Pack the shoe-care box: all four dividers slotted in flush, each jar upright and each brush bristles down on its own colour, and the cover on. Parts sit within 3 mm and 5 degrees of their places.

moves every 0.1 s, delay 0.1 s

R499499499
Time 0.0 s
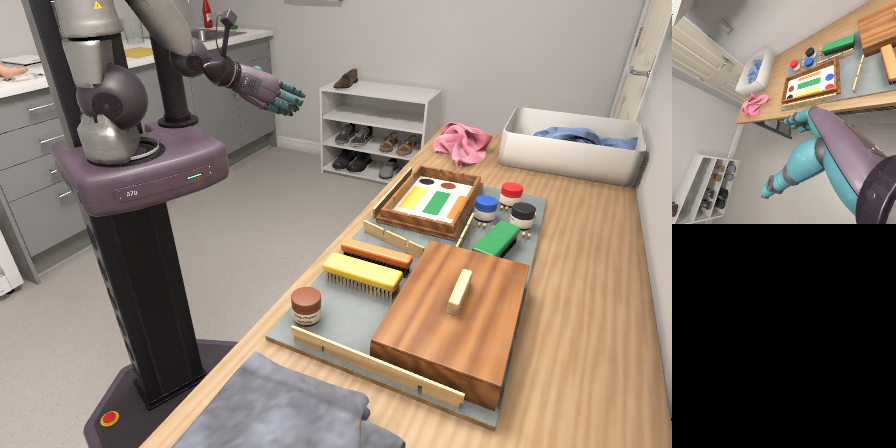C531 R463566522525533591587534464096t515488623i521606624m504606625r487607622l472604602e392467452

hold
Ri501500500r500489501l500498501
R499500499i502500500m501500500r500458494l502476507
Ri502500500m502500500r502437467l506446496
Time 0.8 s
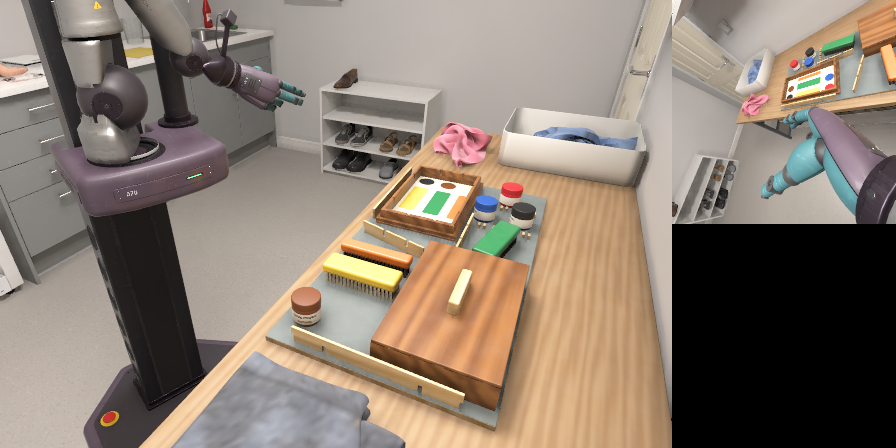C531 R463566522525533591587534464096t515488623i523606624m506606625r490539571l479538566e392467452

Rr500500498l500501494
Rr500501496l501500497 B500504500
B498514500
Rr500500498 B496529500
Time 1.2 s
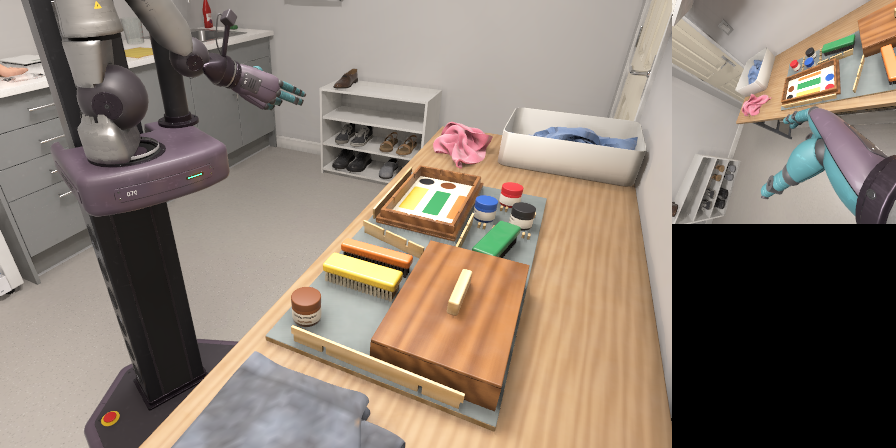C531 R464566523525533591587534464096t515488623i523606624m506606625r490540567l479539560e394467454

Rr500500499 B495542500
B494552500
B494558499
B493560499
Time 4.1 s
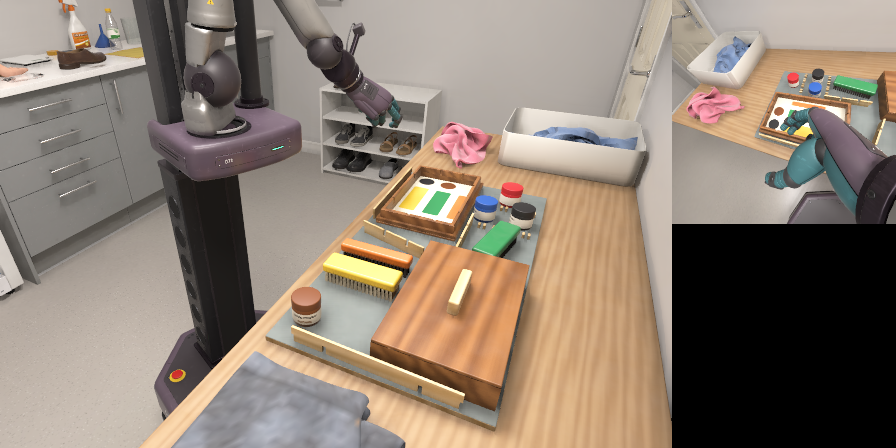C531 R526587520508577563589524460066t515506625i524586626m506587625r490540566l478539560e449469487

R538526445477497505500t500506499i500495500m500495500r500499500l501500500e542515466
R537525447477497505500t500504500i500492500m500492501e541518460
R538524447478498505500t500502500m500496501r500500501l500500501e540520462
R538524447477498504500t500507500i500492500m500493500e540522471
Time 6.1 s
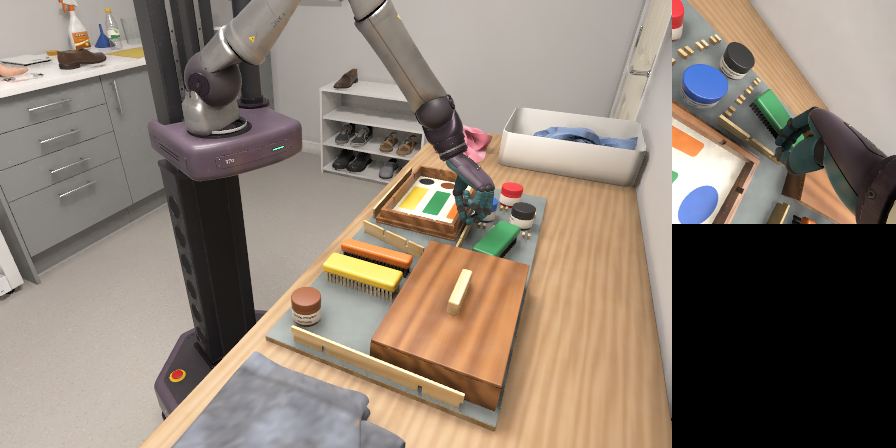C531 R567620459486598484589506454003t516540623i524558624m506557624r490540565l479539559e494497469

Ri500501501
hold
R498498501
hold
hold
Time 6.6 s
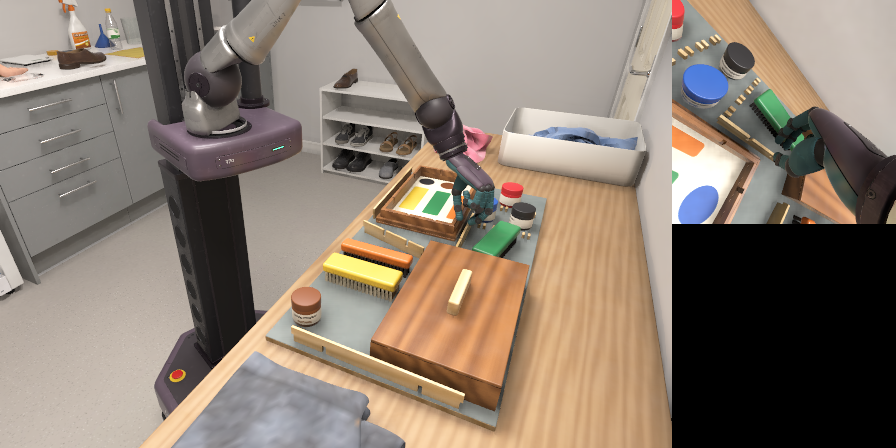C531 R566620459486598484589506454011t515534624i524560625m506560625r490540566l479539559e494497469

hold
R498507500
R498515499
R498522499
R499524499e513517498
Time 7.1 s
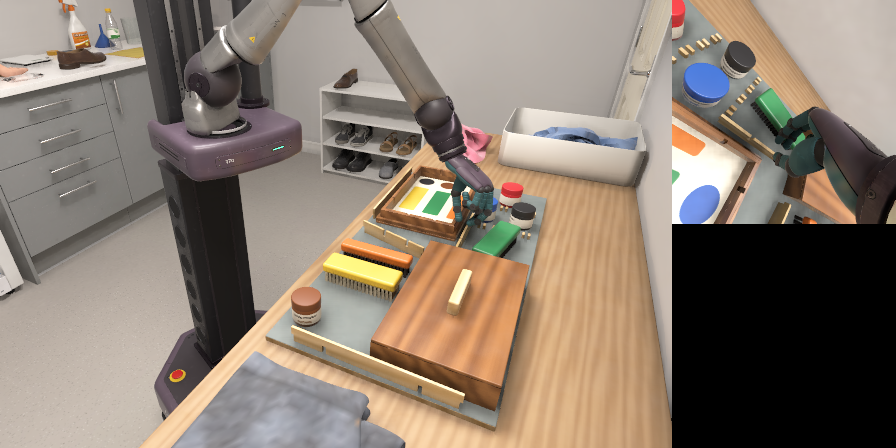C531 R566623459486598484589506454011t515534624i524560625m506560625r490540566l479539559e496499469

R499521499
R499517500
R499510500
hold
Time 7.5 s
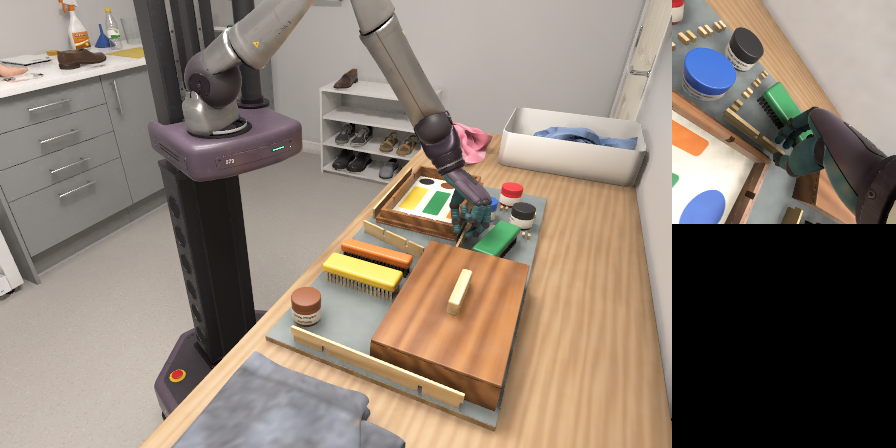C531 R566629459486598484589506454011t515534624i524560625m506560625r490540566l479539559e499504469

hold
R498500500t500505500i500495500m500496500
hold
Rt500505500i500494500m500496500
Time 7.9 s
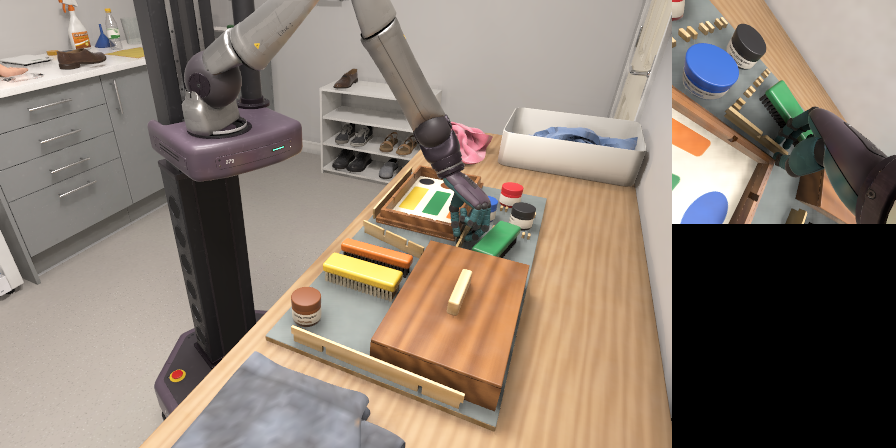C531 R566630459486598484589506454007t515536624i524558626m506558625r490540566l479539559e499504469

Rt500504500i500494500m500495500
Rt500499500i500499500
Rt500502499i499497499m500500499
Rt501509497i499496498m500499499r500500499l500500499
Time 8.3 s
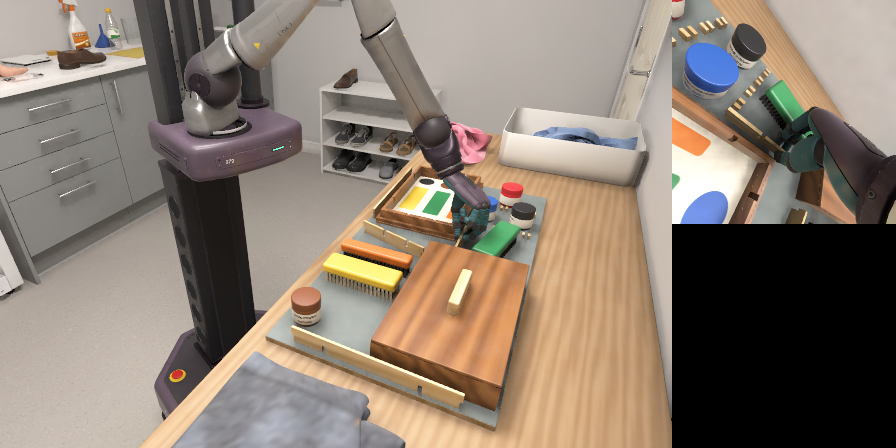C531 R566630459486598484589505454003t515536625i524555626m506554626r490540566l479539559e499504469

Rt501515495i498494498m500497498r500500497l500500497
Rt501516494i498492497m499494497
Rt502514495r500500497l501500497
Rm499493497r500500497l501501498
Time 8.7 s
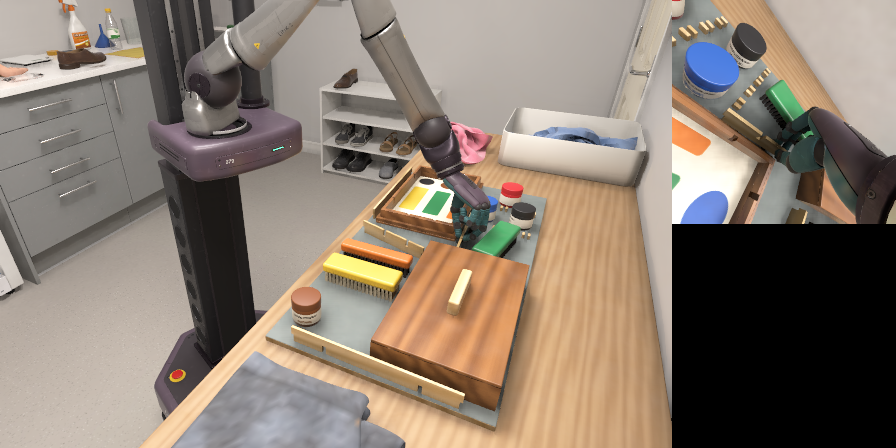C531 R566631459486598484589506454000t515540624i524554626m506555625r490540563l479539557e499504469

R499498500l501501498
R499493500r500500497l500500498
R499486500
R499480500r500501497l500500498
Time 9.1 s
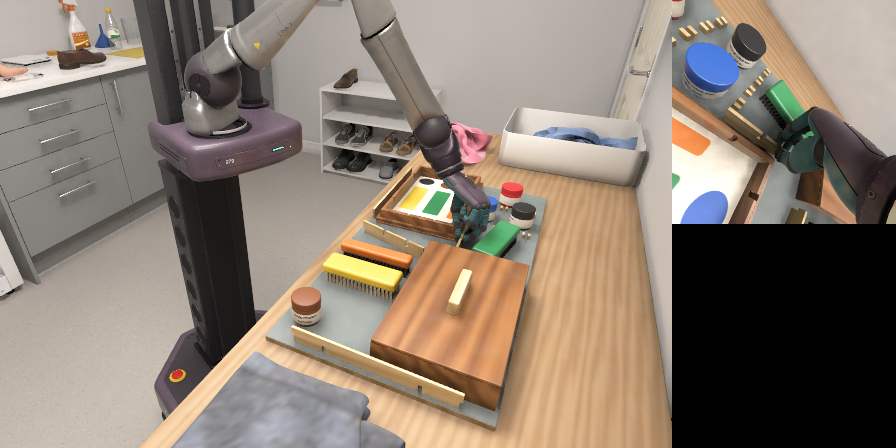C531 R566630459486598484589506454000t515539624i524554626m506555625r490540560l479540554e499503469

R499478500
R499484500
R499490500r499501498l500501499
hold
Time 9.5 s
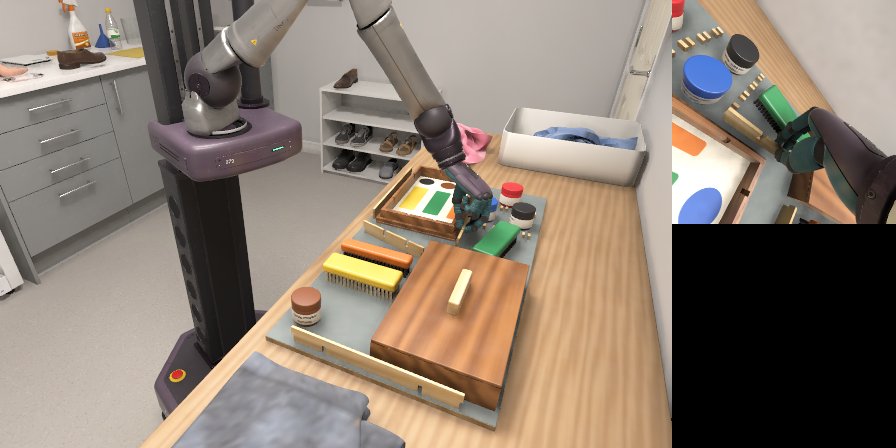C531 R566624459486598484589505454000t515539624i524554626m506555625r490541558l479540553e496500469

hold
Rr500502499l500501499
hold
hold
R499487504500498499500
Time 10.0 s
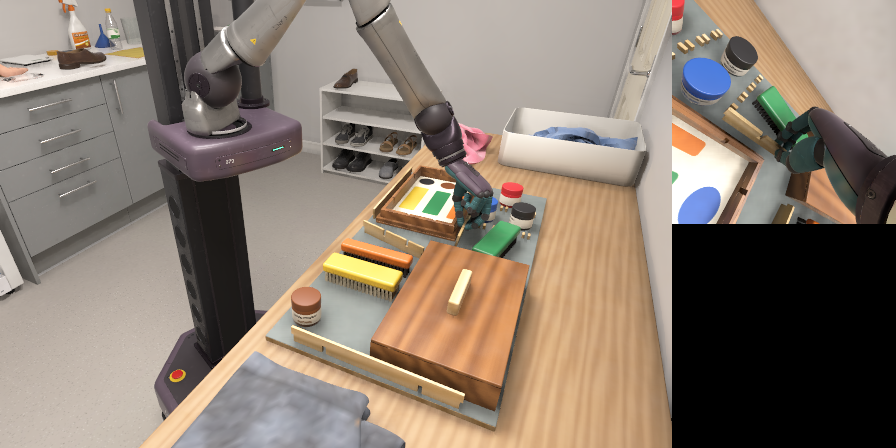C531 R566623459486598484589506454000t515539624i524554626m506555625r490543556l478542551e496499469

R499477508500495499500
R499473516499489499500
R499479523499484499500
R500487529499479498500
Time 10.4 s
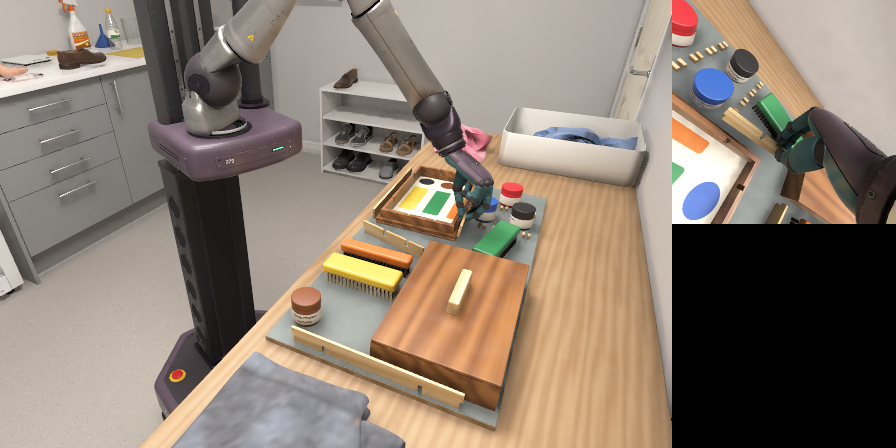C531 R567617463488598482593504463000t515539624i524554626m506555625r490543556l478542551e492495470

R501493532499477498500
R500497534500476498500
R500499535500475498500
R500499535500475498500
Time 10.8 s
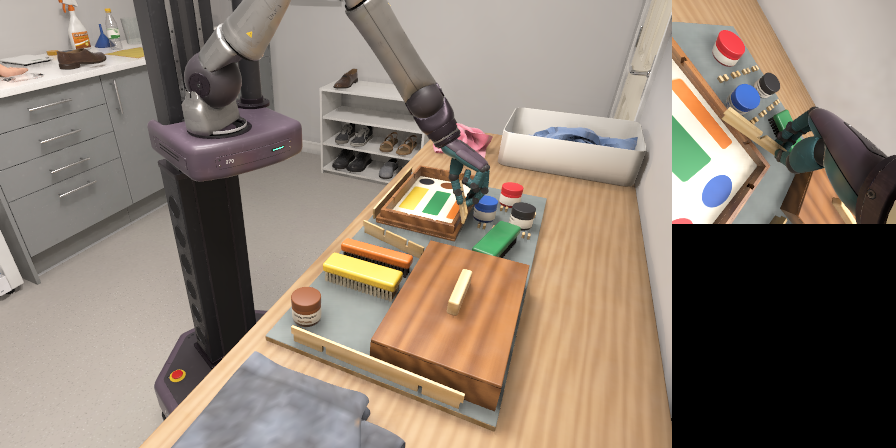C531 R568615474496598479600502491000t515539624i524554626m506555625r490543556l478542551e490493472

R500499535500475497500
R500499535500475497500
R500499534500476497500
R500499534501476497500
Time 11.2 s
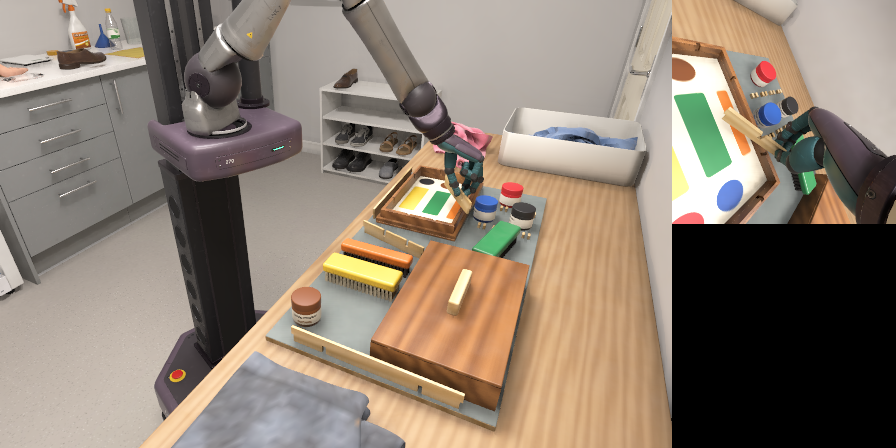C531 R569615484504598478599499515000t515539624i524554626m506555625r490543556l478542551e490493470

R500499534501476498500
R500499534501475498500
R501499534501475498500t501513496m500493496
R501499534501475497500
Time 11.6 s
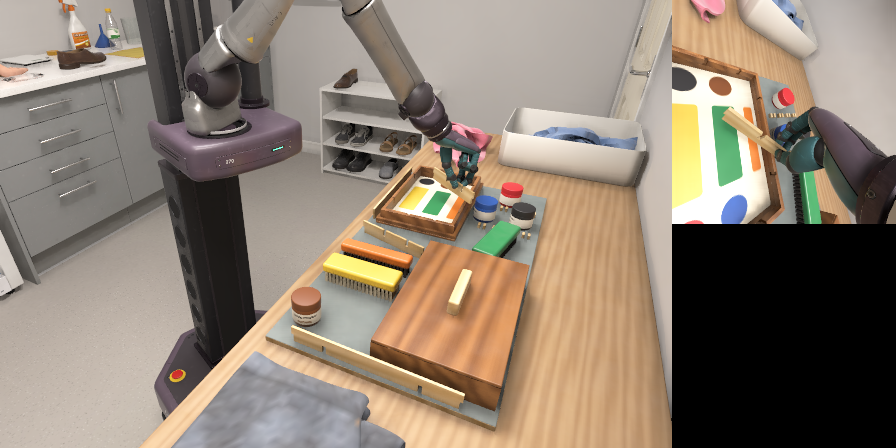C531 R569615495511598481591497541000t515539624i524554626m506555625r490543556l478542551e491496465

R501499533501475497500
R501499533501475497500
R501499533502475498500
R501499534502475498500
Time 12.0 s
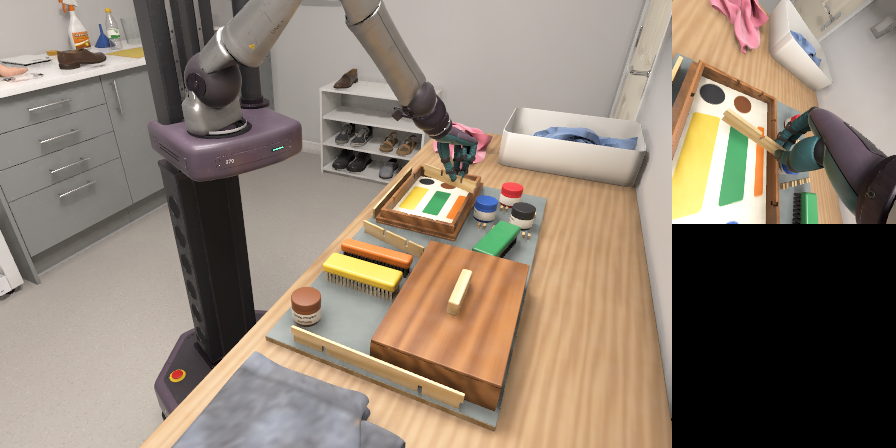C531 R571615505519597486577495564000t515539624i524554626m506555625r490543556l478542551e493500461

R501499534502476498500
R501499532502476498500
R501500531502477498500e511511505
R500505525502481498500e512512506
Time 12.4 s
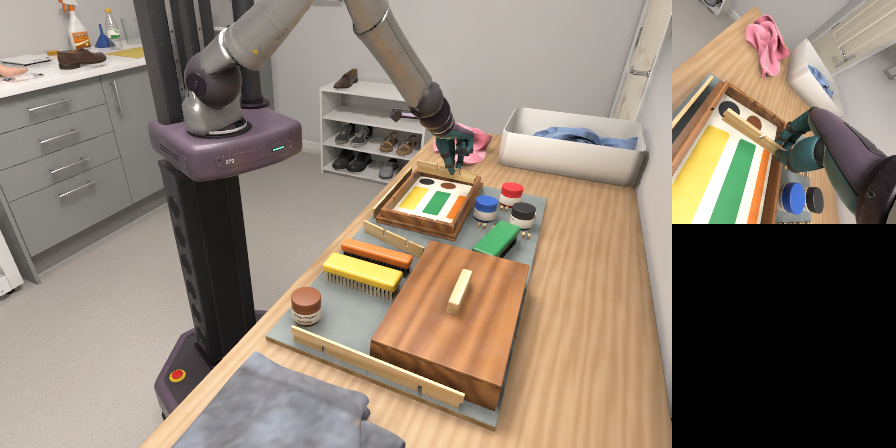C531 R571616516523597493557492582000t515539624i524554626m506555625r490543556l478542551e496503460

R500509519501486499500e513514504
R500509511501492499500e510512501
Re506508500
hold
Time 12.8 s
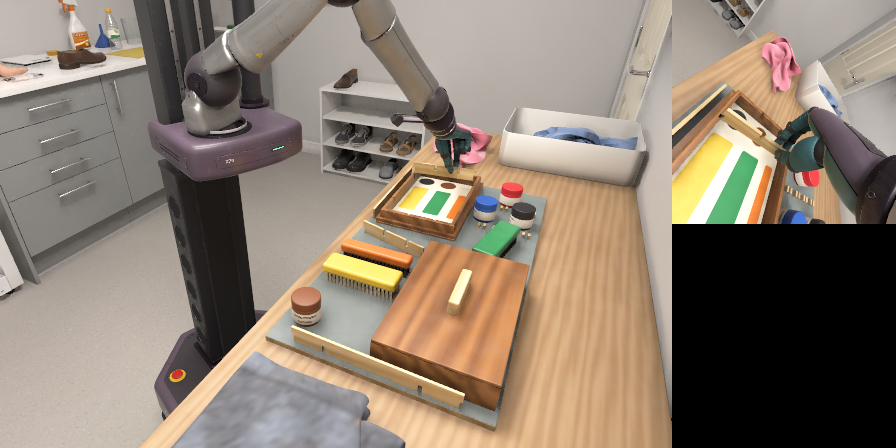C531 R572618521525597497547491588000t515539624i524554626m506555625r490543556l478542551e499507461

hold
hold
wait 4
R500503501498501502500
R503505502497501503500
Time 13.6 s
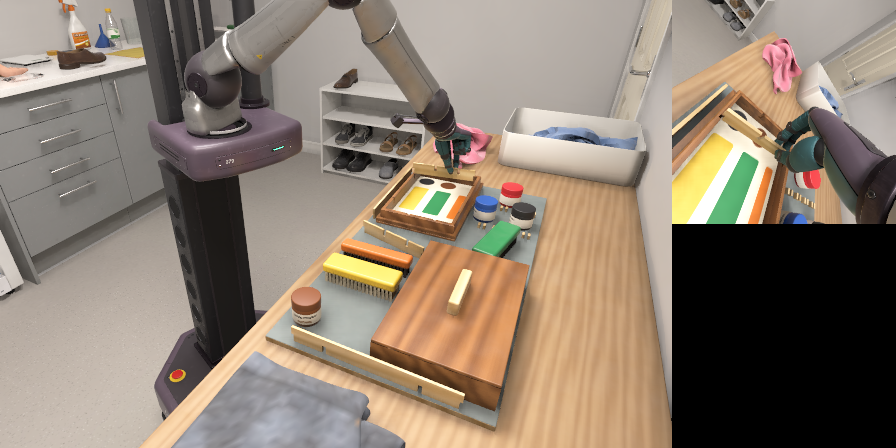C531 R572618521525597497546491588000t515539624i524554626m506555625r490543556l478542551e499507462

R503506502497501503500
R502505501
R499504500
R498503500
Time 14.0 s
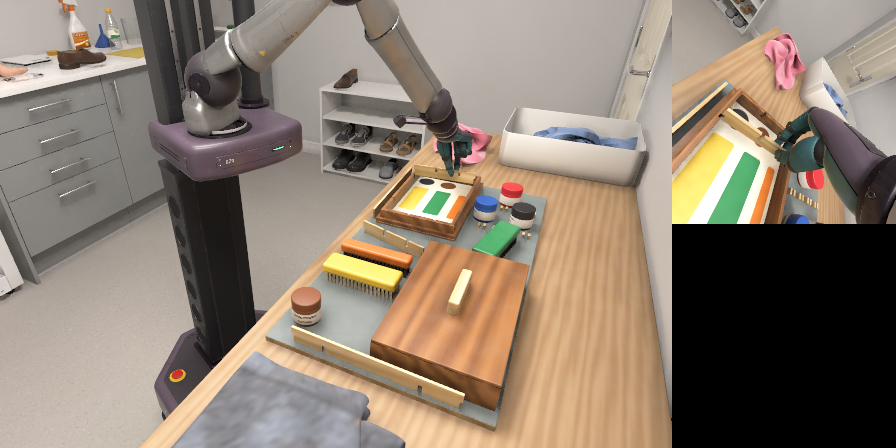C531 R573621521522597494548494588000t515539624i524554626m506555625r490543556l478542551e500506467

R497503501
hold
R498502501
R499502500500500501500
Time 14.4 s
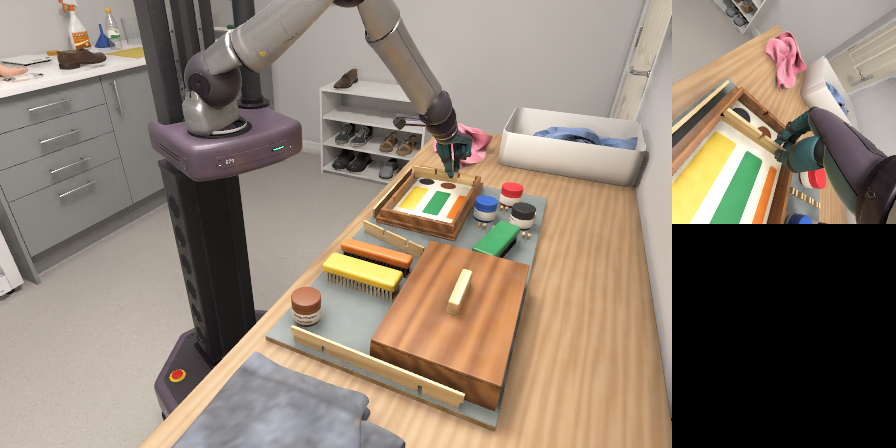C531 R573622522522597494548495588000t515539624i524554626m506555625r490543556l478542551e501507467

R500504500501500502500
R500505500501500503500
R499506499
R499506499
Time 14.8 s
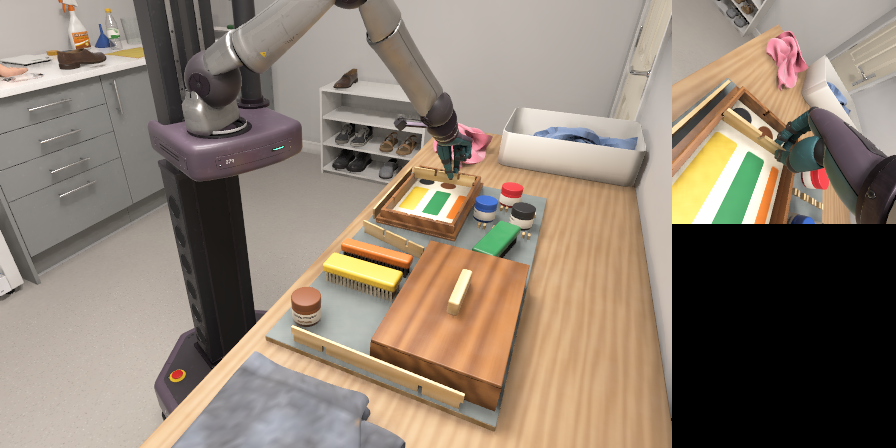C531 R573623522519598495548495588000t515539624i524554626m506555625r490543556l478542551e502508468

hold
R499503500
R499501501
R500501502
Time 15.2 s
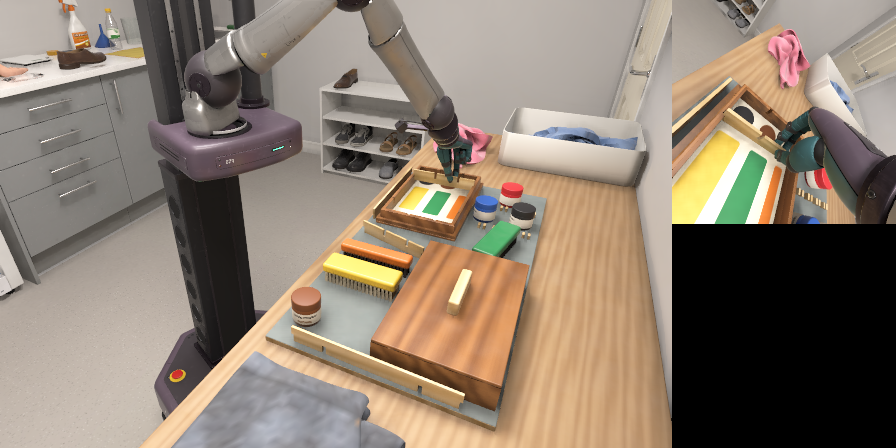C531 R573625521519598495548495588000t515539624i524554626m506555625r490543556l478542551e503509468

R500501503
R500501503
hold
R498500500
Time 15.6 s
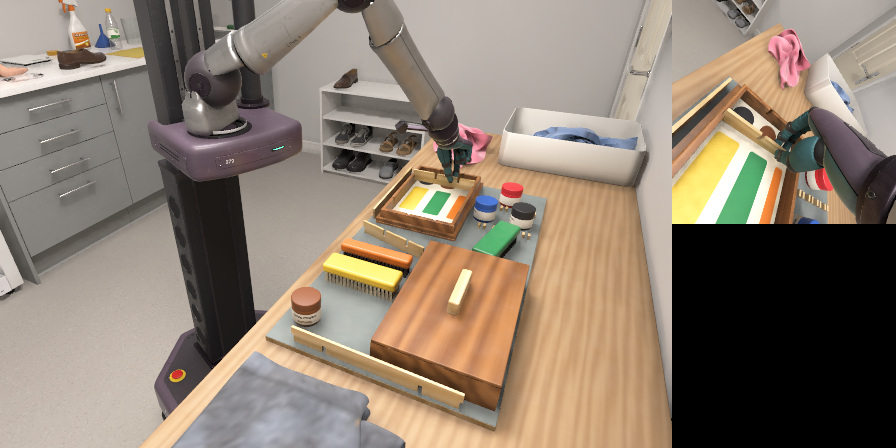C531 R573625522519598495548495588000t515539624i524554626m506555625r490543556l478542551e503509469

R498500499
R498500498
hold
R499500500
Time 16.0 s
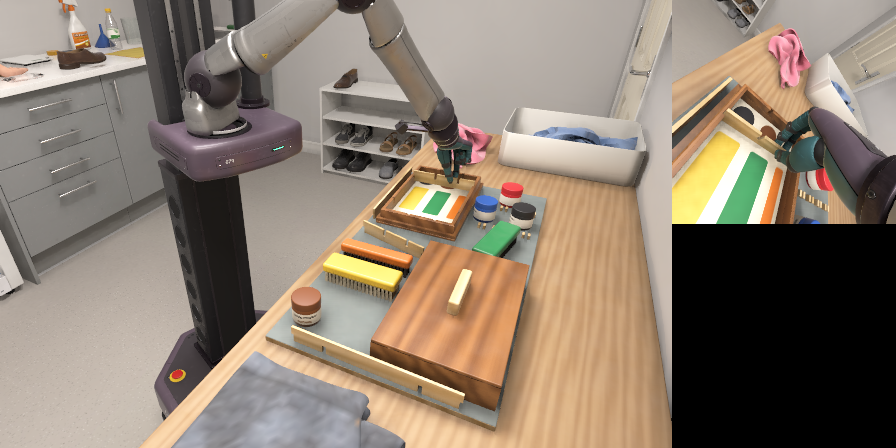C531 R573626522519598495548495588000t515539624i524554626m506555625r490543556l478542551e503509468

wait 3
Rt502514495
hold
hold
R498501500500500501500
R498503500
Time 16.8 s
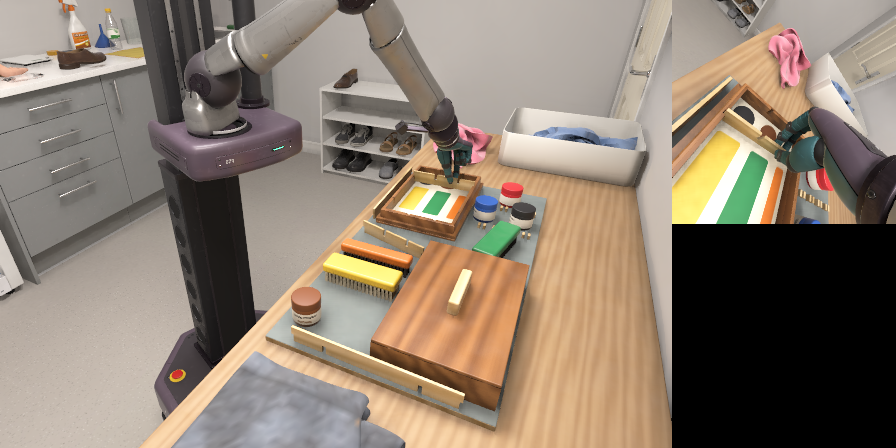C531 R573626522519598495548495588000t515539624i524554626m506555625r490543556l478542551e503510468

R499505501
R499506501
R499506500
hold
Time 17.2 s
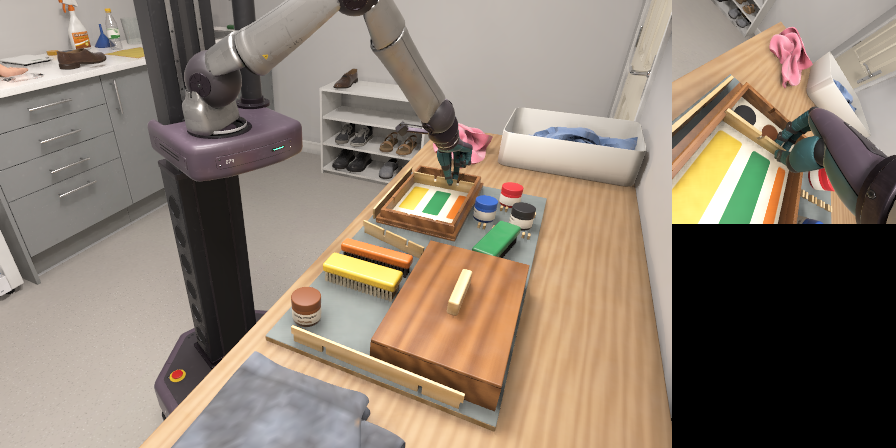C531 R573628522518598495548496588000t515539624i524554626m506555625r490543556l478542551e504511469

R498502500
hold
hold
hold
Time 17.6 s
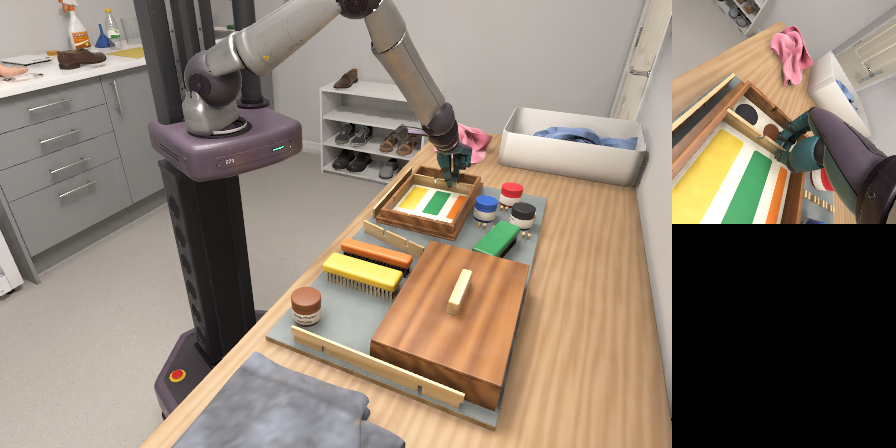C531 R573629522518598495548496588000t515539624i524554626m506555625r490543556l478542551e504511468

R499500500
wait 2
Rt502510496i499494498m500495498
Rt501504499i500498499m500498499
Rt500499500i500501500m500501500
Rt500497500i500503500m500503500
Rt500495500i500505500m500505500
Rt500495500i499507500m500506500r500498504l500498504
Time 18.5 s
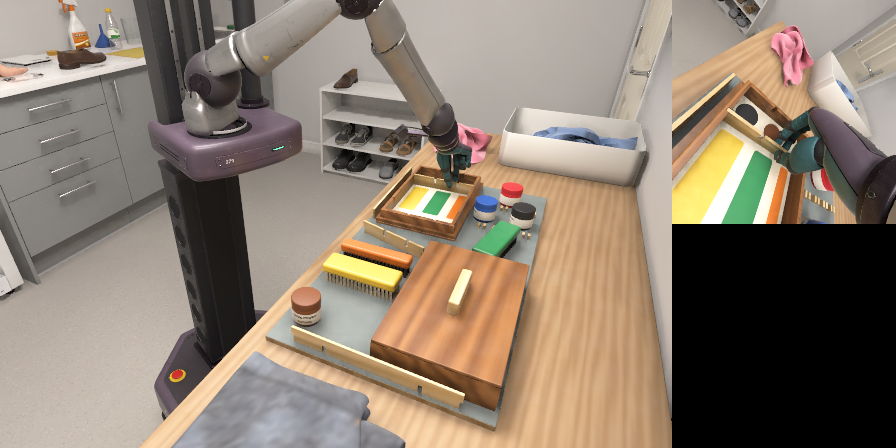C531 R573629522518598495548496588006t515536624i524557626m506558625r490543556l478542551e505512468

Ri500505500m500503501r500499504l500499503
Rt500499500i500502500r500498507l501498506
Rr500500504l501500503
Rr500500503l500500503
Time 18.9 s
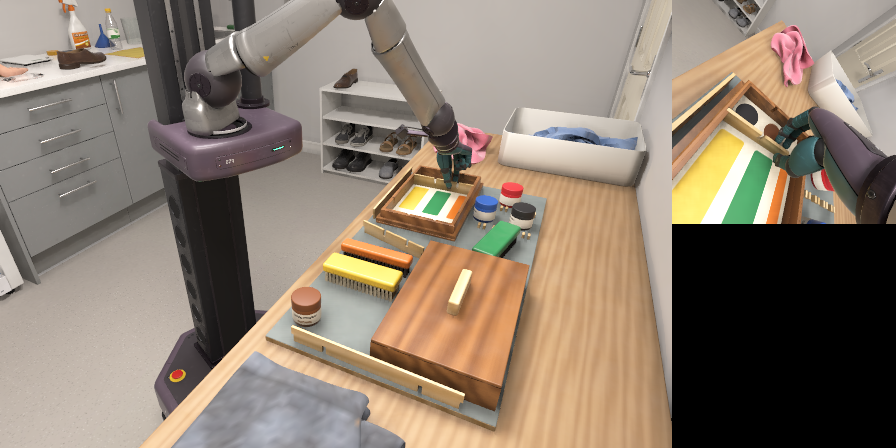C531 R573629522518598495548496588013t515533624i524561626m506561626r490541562l479540557e505512468

Rr500500502l500500502
Rr500500502
hold
Rr500500502l500500501
Rr500499501
R498497500r500499501
R498488499
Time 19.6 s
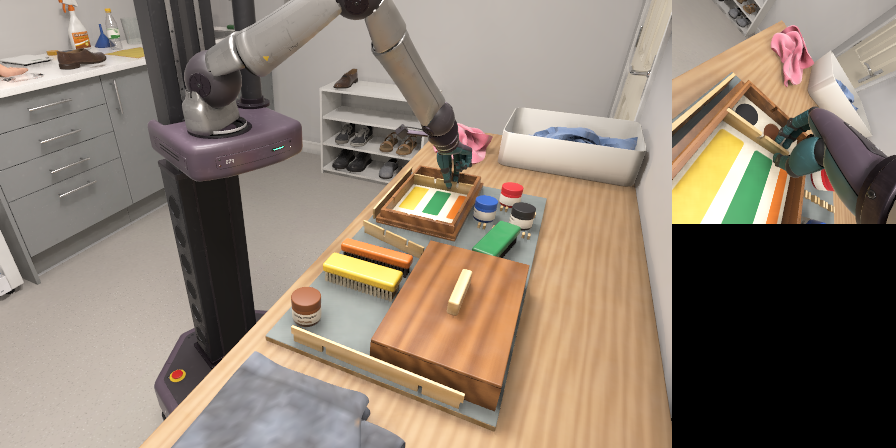C531 R573629522518598495548496588013t515533624i524561626m506561626r490540566l478540559e504512468

R495478496500501500500e490482504
R489477487499502499500e485480492
R481482476499503498500
R471490462499505497500
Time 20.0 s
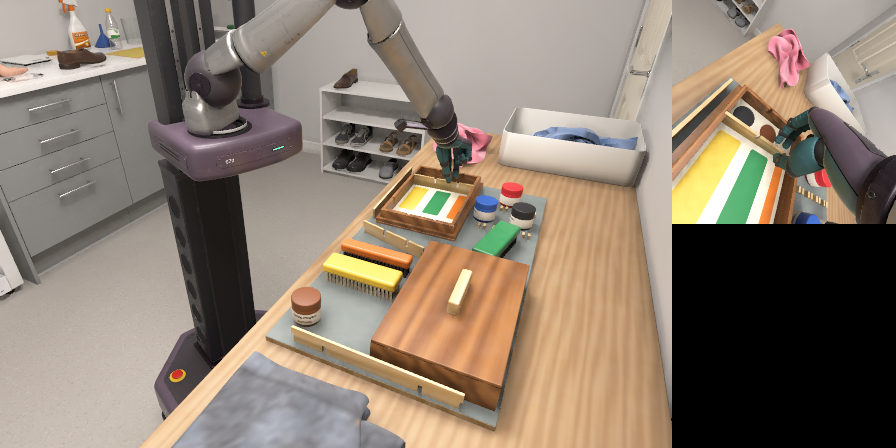C531 R571623519518598494549496587013t515533624i524561626m506561626r490540566l478540559e500506466

R463495452499506497500
R458497445499507496500
R456498443498507496500
R455499442498507496500
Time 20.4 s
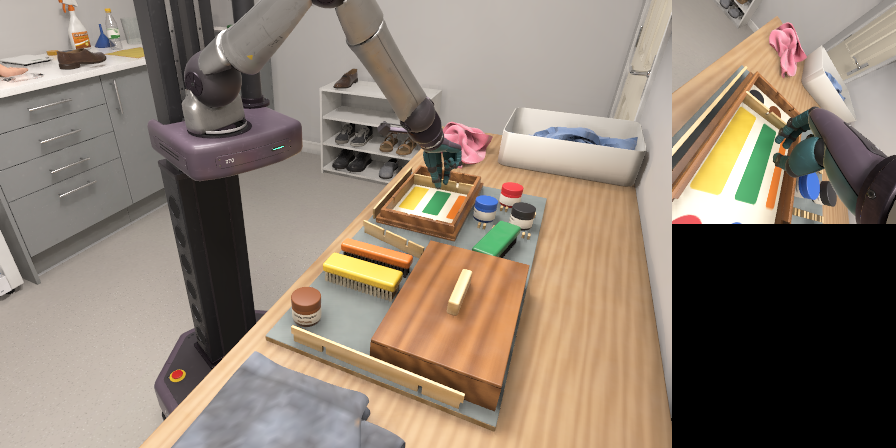C531 R559622502522597492555495583013t515533624i524561626m506561626r490540566l478540559e489506445

R455499443498507496500
R455499443498507496500
R456499443498507496500
R456499442497507496500
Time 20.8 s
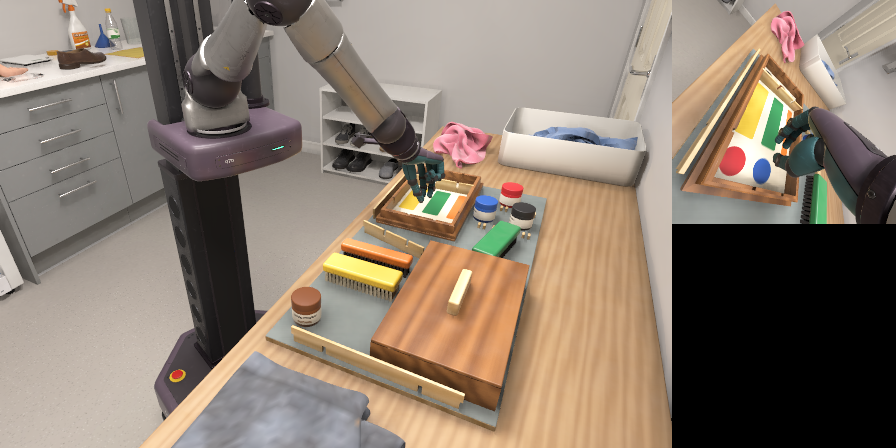C531 R545622484525596488561494579013t515533624i524561626m506561626r490540566l478540559e470511425

R456500442497507496500e427515460
R457500445498507496500l501499500e427513468
R460501449498507496500e430513475
R469505461498505497500e446515482
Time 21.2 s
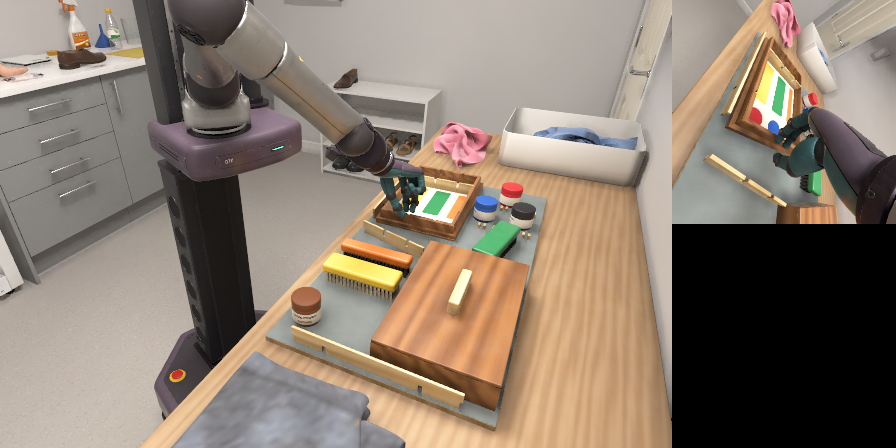C531 R532622466528594483567493574013t515533624i524561626m506561626r490540566l479539559e447515414

R479510474
R489510486499502499500
hold
hold
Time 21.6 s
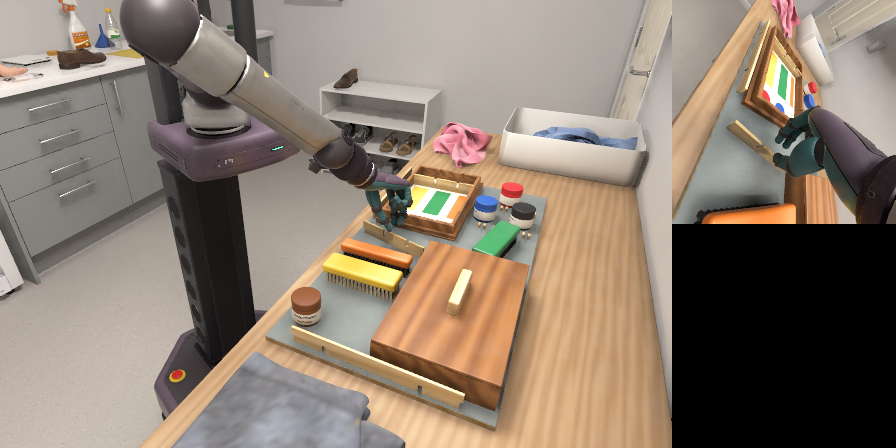C531 R527624459530594481569493572013t515533624i524561626m506561626r490540566l479539559e438520410

hold
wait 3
R499508501
R499515501
R499519501e498528489
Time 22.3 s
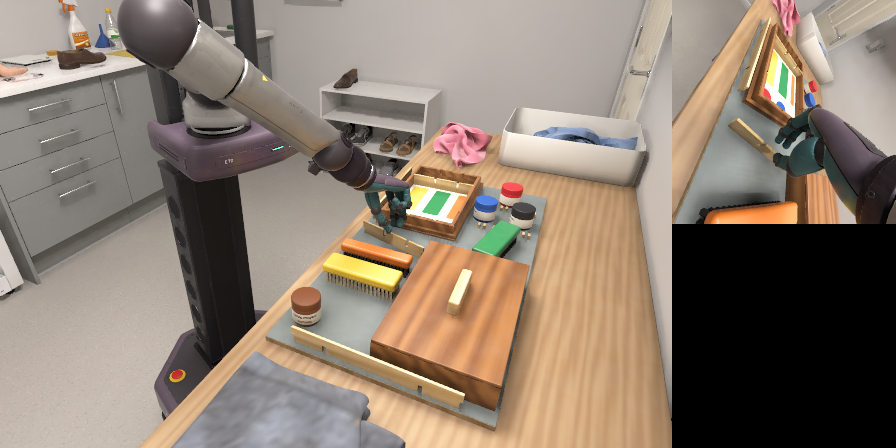C531 R527626459530594481569493572013t515533624i524561626m506561626r490540566l479539559e438523409

R499517500e498525491
R499511500e498517494
Re499509497
hold
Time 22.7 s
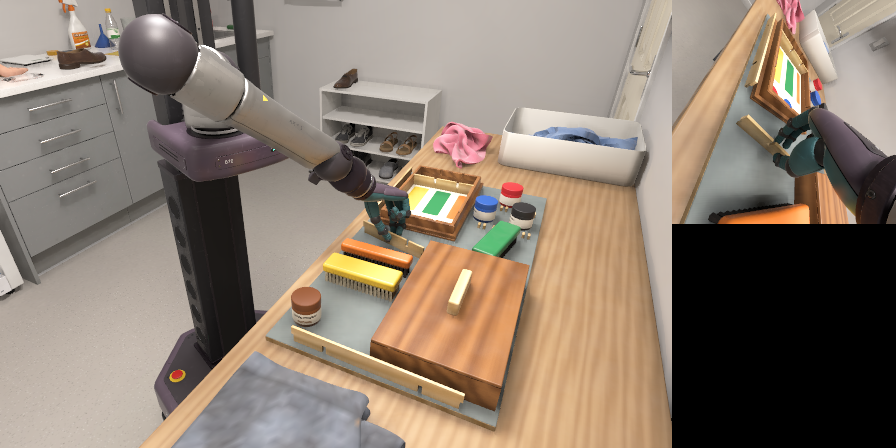C531 R527631459530594481569493572013t515533624i524561626m506561626r490540566l479539559e437529407

Rt500505500i500494500m500494500
R499500501
Rt500505500i500493500m500494500
Rt500505500i500493500m500494500
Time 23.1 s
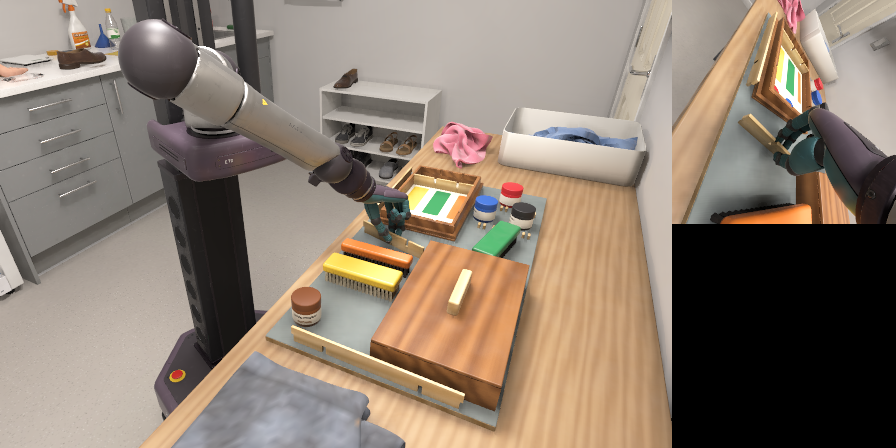C531 R527631459529594481569493572004t515537625i524556626m506556626r490540566l479539559e437530407

Rt500502499i499498499m500498499
Rt501508497i499496498m500497498r500500499l500501499
Rt502514494i498495497m499495496r500500497l500500497
Rt502515494i498494497m499494496l501500497
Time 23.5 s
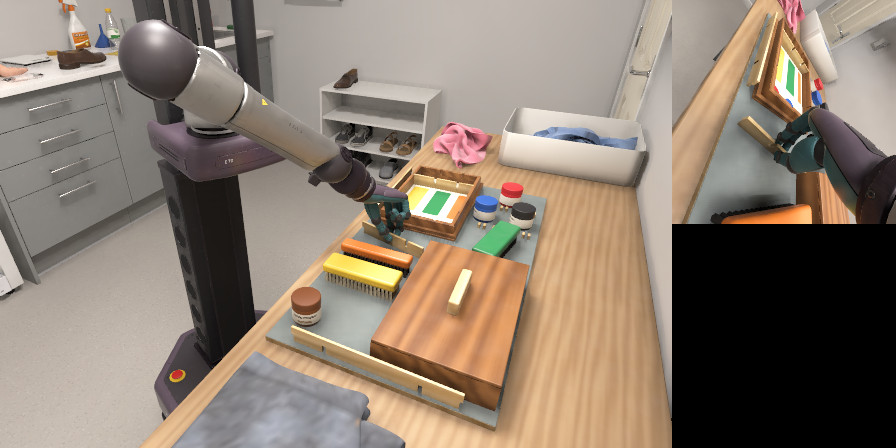C531 R527631459529594481569493572001t515538624i524554626m507554626r490540565l479539559e437530407

Ri498493497m499493496r500500497l501500497
Rt502513496r500500497l501501498
Rl500500498
R499498500r500500497l500500498
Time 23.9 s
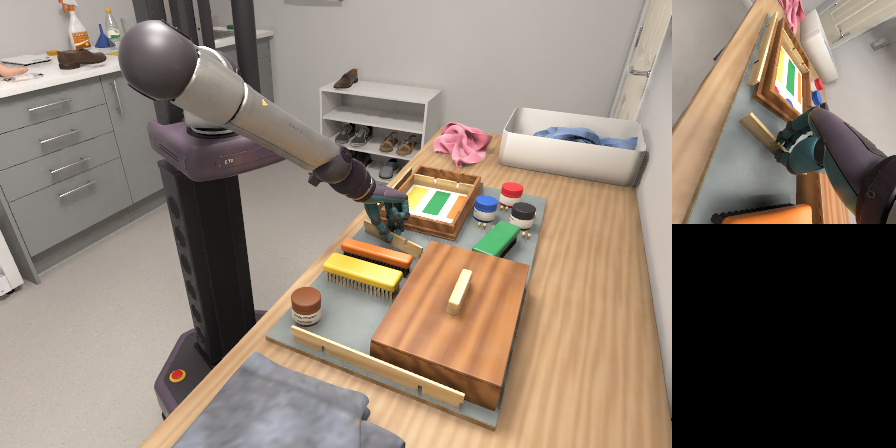C531 R527631459529594481569493572000t515539624i523554625m506554625r490540561l479540555e437530407

R499493500
R499487500t501513495r500501497l500501498
R499481501
R499479501
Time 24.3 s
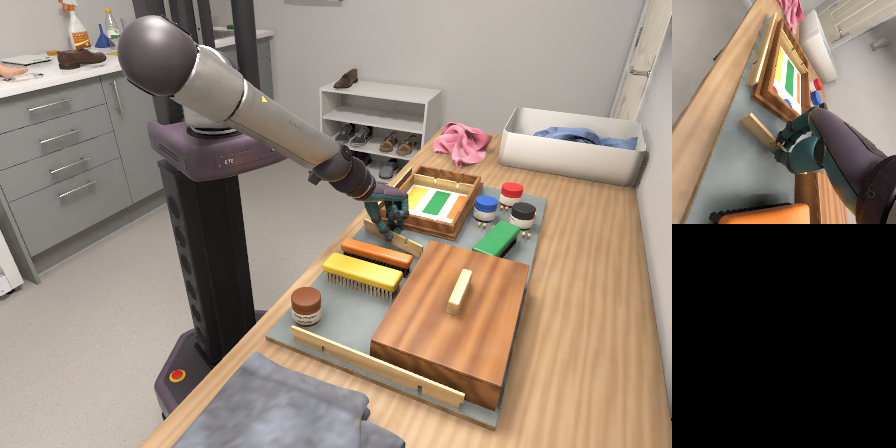C531 R527629459529594481569493572000t515539624i524554625m506554625r490540558l479540553e437526408

R499484501m500493497r499501498l500501499
R500490501
hold
Rr500502499l500501499
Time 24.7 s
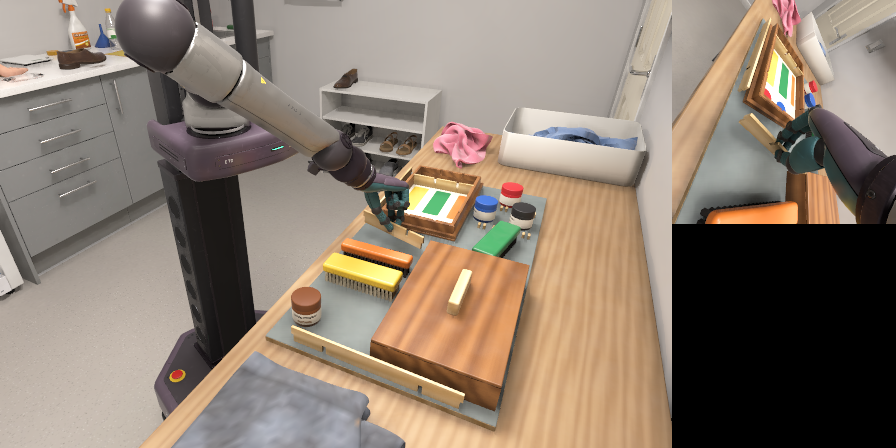C531 R527624459530594481569493572000t515539624i524554625m507554625r490541557l478541552e437521410

R499499500
hold
hold
R501488503500499500500
R505478508500498500500
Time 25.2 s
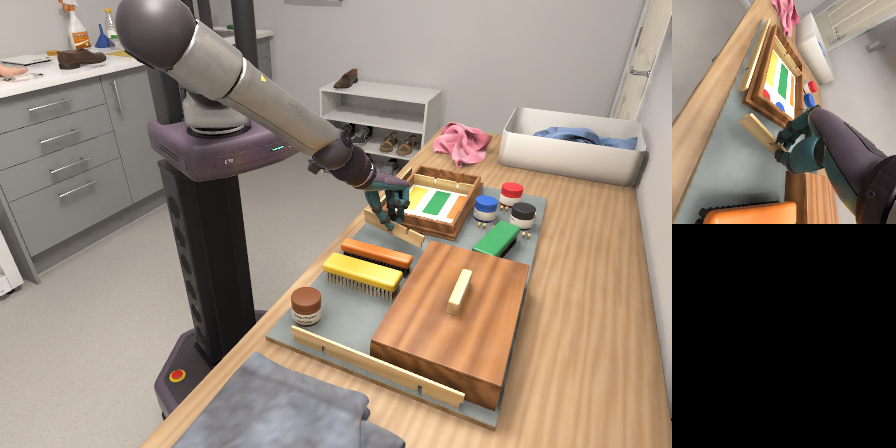C531 R527624459529594481569493572000t515539624i524554625m507554625r490543556l478542551e437520410

R514476520500494501500
R524482533500490501500
R534489545501486501500
R540494553501484501500
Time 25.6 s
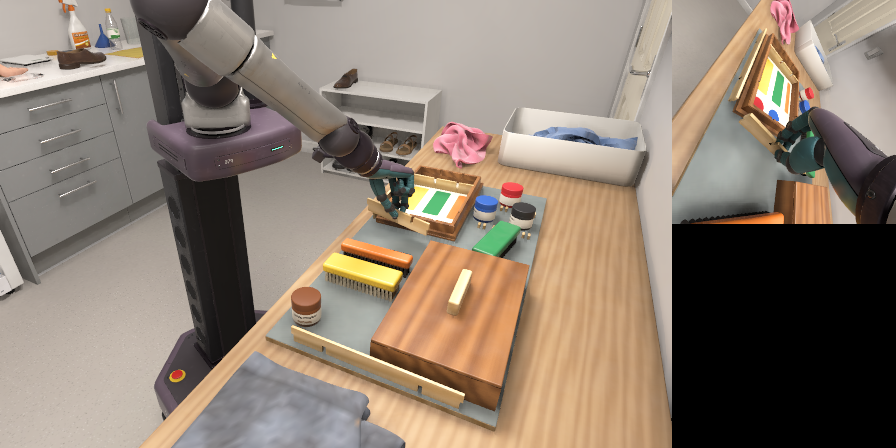C531 R532618466530594483564493577000t515539624i524554625m507554625r490543556l478542551e449509418

R542497556501483501500
R540499554500483501500
R531504543500487501500
R520508530500491500500
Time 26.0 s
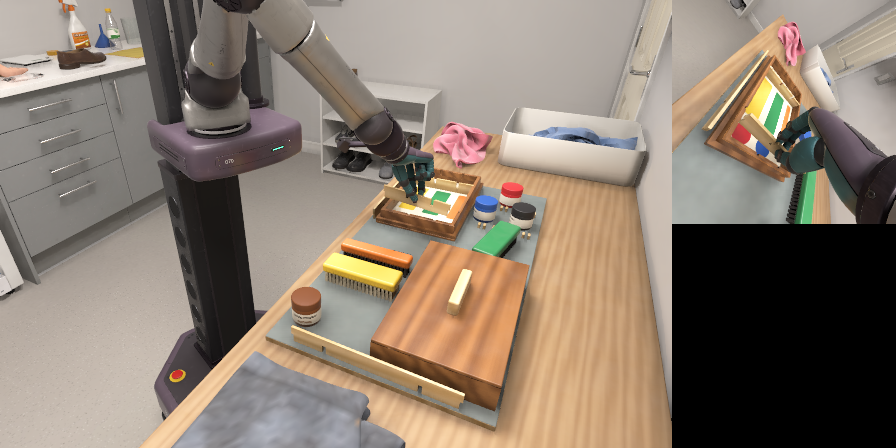C531 R545617483531595489549494587000t515539624i524554625m507554625r490543556l478542551e471503431

R510508516500495500500
hold
R501502503
hold
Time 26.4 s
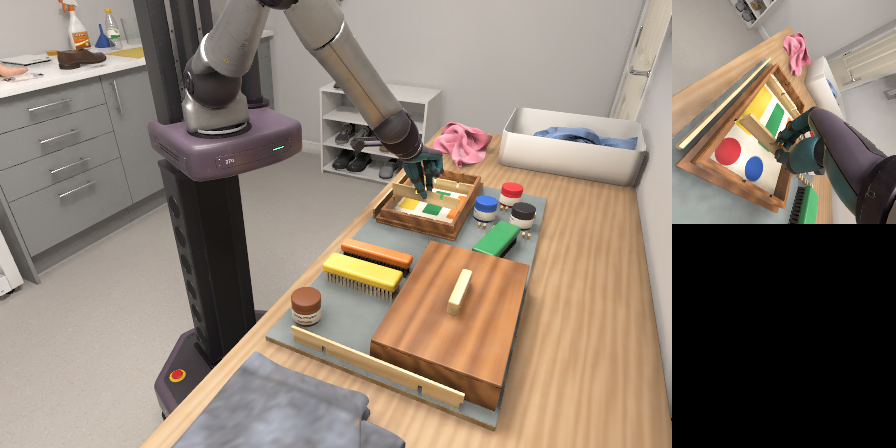C531 R549620488531595491544494590000t515539624i524554625m507554625r490543556l478542551e476505434

hold
hold
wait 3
R499501500
R499504500
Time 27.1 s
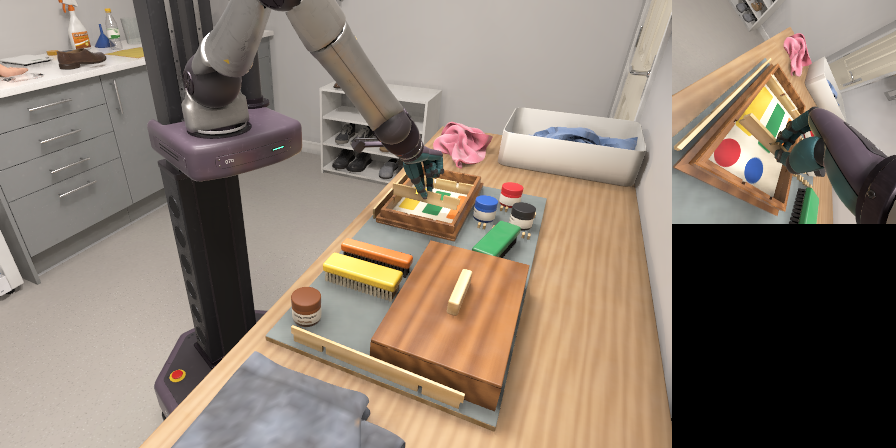C531 R549620488531595491544494590000t515539624i524554625m507554625r490543556l478542551e476505434

R499505500
R499506500
R499505500
R500504500
